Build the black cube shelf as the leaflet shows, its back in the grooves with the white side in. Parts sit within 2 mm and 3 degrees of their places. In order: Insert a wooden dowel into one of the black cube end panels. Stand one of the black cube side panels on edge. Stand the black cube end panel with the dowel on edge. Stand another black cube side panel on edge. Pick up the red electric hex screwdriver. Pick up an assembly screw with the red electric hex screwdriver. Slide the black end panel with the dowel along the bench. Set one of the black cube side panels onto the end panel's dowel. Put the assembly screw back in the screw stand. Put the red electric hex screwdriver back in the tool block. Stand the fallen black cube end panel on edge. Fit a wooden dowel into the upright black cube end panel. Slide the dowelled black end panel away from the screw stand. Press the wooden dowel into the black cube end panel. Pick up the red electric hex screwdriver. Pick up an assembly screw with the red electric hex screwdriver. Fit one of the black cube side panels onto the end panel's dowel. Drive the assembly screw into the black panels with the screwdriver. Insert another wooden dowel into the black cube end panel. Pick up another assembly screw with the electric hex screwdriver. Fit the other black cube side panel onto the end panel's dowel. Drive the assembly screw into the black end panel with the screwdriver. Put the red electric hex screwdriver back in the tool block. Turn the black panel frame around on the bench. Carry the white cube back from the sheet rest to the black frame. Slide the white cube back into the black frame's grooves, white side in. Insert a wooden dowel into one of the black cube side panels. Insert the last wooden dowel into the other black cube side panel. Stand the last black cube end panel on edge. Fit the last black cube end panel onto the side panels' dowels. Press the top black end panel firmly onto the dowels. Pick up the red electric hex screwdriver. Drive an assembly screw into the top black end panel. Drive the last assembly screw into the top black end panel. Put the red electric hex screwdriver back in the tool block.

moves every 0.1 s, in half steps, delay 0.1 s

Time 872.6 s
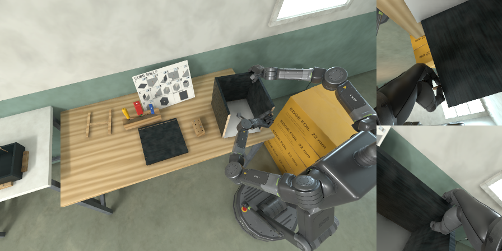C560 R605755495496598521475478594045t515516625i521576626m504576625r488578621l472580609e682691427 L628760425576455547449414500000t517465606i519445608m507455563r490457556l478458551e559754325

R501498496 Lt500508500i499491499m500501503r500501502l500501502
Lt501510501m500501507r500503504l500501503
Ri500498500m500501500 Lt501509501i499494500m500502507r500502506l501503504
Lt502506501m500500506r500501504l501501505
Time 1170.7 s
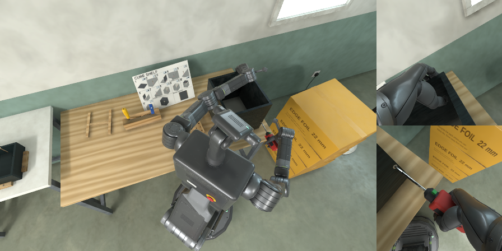C560 R628809393444582493576555536000t519538619i520551621m506531598r490535607l476545597e615767312 L593755502517594531522527406043t515484625i520432624m504421625r488422622l472420609e524723419

R503496484500498497500 L500490497i500509498
R502496481 L497490497i500505499
R504496480 L496490499i500501499
R504496483 L496492499i500498500
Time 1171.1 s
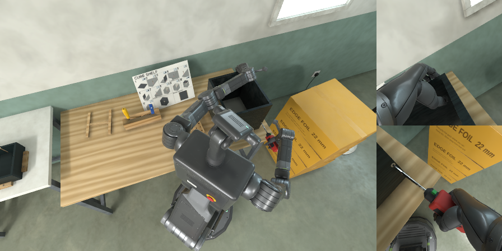C560 R629809391445583492576554536000t519538619i520551621m506531598r490535607l476545597e615767310 L593754502517594531521527406041t515484625i521436623m504421625r488422622l472420609e524722419

R504496485 L496494502i501496501
Li501493502
Li500490502
Li500491501
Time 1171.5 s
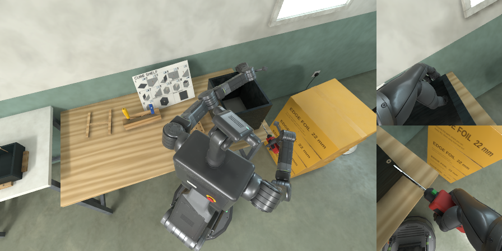C560 R629809389445583492576554536000t519538619i520551621m506531598r490535607l476545597e616767307 L593754503518593531521527406044t515484625i521430625m504421625r488422622l472420609e524721419

hold
R498496499 Li500497500
hold
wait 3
R498490493503492500500 L496488499
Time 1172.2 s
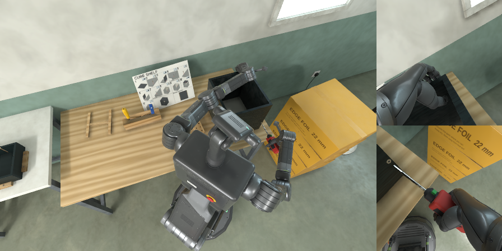C560 R629809389445583492576554536000t519538619i520551621m506531598r490535607l476545597e616767308 L593754503518593531521527406048t515484624i521422625m504421625r488422622l472420609e524721419

R497482487507484501500 L497474497
R495474481513472500500 L497458497
R494472475514466498500 L497450497e501472506
R493470474516462500500 L494446498e498470509
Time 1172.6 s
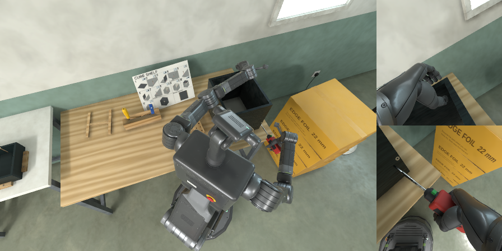C560 R629807387446583490572552546000t519538619i520551621m506531598r490535607l476545597e617767304 L593750503518593531521527406048t515484624i521422625m504421625r488422622l472420609e524720419

R493468477516464500500 L493444497500502500500
R492468481516462500500 L489448491499504502500
R494466485517462498500 L483450486499508502500
R494466488518462497500 L474456481497510503500
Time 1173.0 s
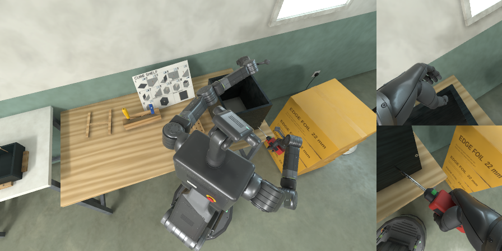C560 R628801382449585485556545570000t519538619i520551621m506531598r490535607l476545597e620767298 L592739502518594530520527406048t515484624i521422625m504421625r488422622l472420609e522716421

R493466489519464495500 L466462478499512504500
R492468491519466495500 L464470474498514506500
R493468492521466494500 L464476474498516506500
R495468493519466492500 L464478474496516505500
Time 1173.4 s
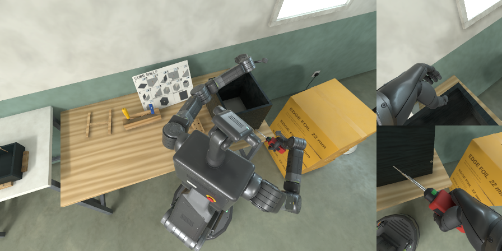C560 R627796380456588485538534586000t519538619i520551621m506531598r490535607l476545597e622765293 L587732498517594528511526404048t515484624i521422625m504421625r488422622l472420609e514718426

R494466495520464491500 L464480474497516503500
R495468496520466491500 L464478474497516503500
R495468496522466489500 L464478474496516505500
R497468497523468488500 L464478474496516505500
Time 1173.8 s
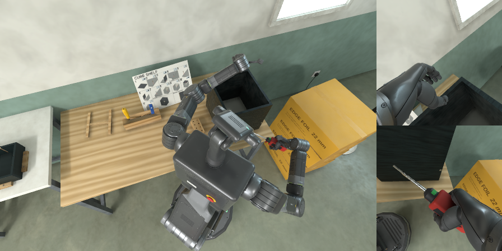C560 R627790379464593488518520596000t519538619i520551621m506531598r490535607l476545597e624764289 L580729493518595525500525403048t515484624i521422625m504421625r488422622l472420609e505721428

R497466497523468488500 L466478472496516505500
R497466497523468488500 L466478472496516505500e460496511
R497468500524468486500 L464478474498516506500
R497468500523470485500 L464478474498514506500
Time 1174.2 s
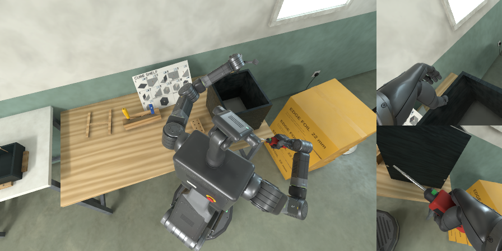C560 R627785379474596495497504600000t519538619i520551621m506531598r490535607l476545597e626762286 L574725487517596521488523403048t515484624i521422625m504421625r488422622l472420609e497721430

R499468502524472483500 L464478474497516503500
R499466502524472483500 L466478472497516503500
R500468503524472483500 L464480474496516505500
R500468503525472482500 L466480472496516505500
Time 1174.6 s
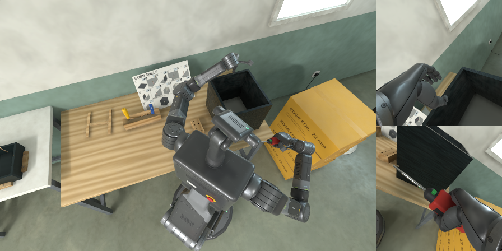C560 R627779380485599507478490597000t519538619i520551621m506531598r490535607l476545597e627761284 L568721482516597518478521405048t515484624i521422625m504421625r488422622l472420609e490721432

R499468504525474482500 L466482472496516505500
R499468504525476479500 L464484474498514506500
R499466504525476479500 L466486472498514506500
R502468504525476479500 L466490472496516505500
